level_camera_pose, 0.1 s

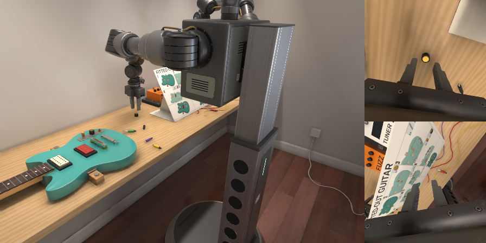R 108 250 1431, 0 100 0, 100 0 8, 28. L -250 505 1249, 0 100 0, 83 0 -56, 36. Base. Camera 560, 1 43 90, 100 -3 0
R527563608500600500600500508028 L437626562500600500583500444036 B500500500

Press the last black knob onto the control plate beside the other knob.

L438631562
